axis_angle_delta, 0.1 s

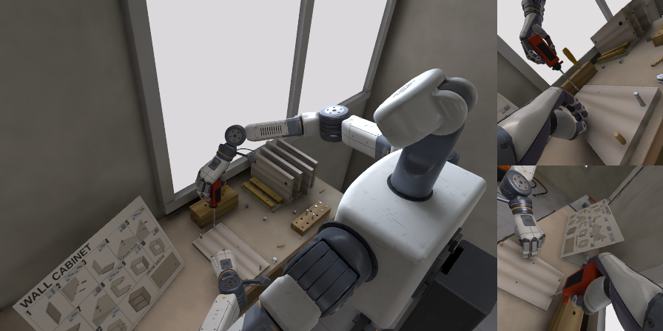R 602 32 200, 0 3 -100, 0 100 3, 36, tips 12 23 124, 21 73 125, 5 75 125, -13 69 121, -28 71 109. L 442 113 33, 37 -22 -90, -78 45 -43, 2, tips 15 -39 124, 24 -56 125, 6 -56 125, -10 -41 66, -21 -39 59. Base. Camera -71 545 1031, 54 -55 -64, -69 -73 4

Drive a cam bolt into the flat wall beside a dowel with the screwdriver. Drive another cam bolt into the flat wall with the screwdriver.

right position: 0.2 0.0 0.3; rotation: -0.43 0.90 0.00 0.2; gripper: 2.1; thumb: 0.5 3.3 -1.2; index: -0.2 -1.9 -0.5; middle: 0.0 -1.3 -0.4; ring: 0.0 0.0 0.0; little: 0.0 0.0 0.0
left position: -0.1 0.2 -0.9; rotation: 0.64 0.74 0.20 0.5; gripper: 2.1; thumb: -0.1 2.0 0.3; middle: 0.0 0.0 0.0; ring: 0.0 0.0 -0.1; little: 0.0 0.0 0.0
base: 0.0 0.0 0.0
